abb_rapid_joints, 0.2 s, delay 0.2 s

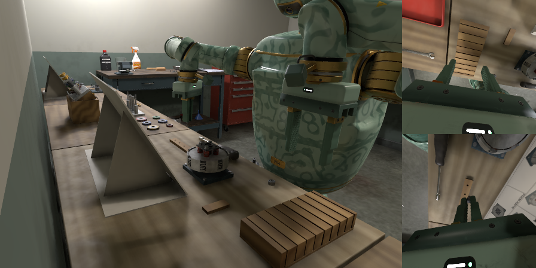R joints 121 60 -102 139 -114 104 -75, 363 -225 123, 1 0 -100, 87 50 1, 9. L joints 120 64 -89 132 147 -120 -71, 384 254 178, 1 0 -100, 0 -100 0, 60. Torso joints 237. Base. Camera 764 516 342, -50 -81 -31, -86 52 2
T_ROB_R: MoveAbsJ [121.2,60.4,-101.8,138.8,-113.8,104.1,-75.4], vmax, fine, tool0;
T_ROB_R: g_MoveTo 8.9;
T_ROB_L: MoveAbsJ [119.6,64.1,-89.0,131.6,146.7,-119.5,-70.7], vmax, fine, tool0;
T_ROB_L: g_MoveTo 60.1;
Set_torso [236.6];
Set_base [0.0,0.0,0.0];

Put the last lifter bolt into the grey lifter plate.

T_ROB_R: MoveAbsJ [122.3,40.9,-97.6,132.6,-106.4,100.1,-107.8], vmax, fine, tool0;
T_ROB_R: g_MoveTo 0.1;
T_ROB_L: MoveAbsJ [119.5,64.2,-89.0,131.6,146.7,-119.5,-70.8], vmax, fine, tool0;
Set_base [-0.1,0.0,0.0];
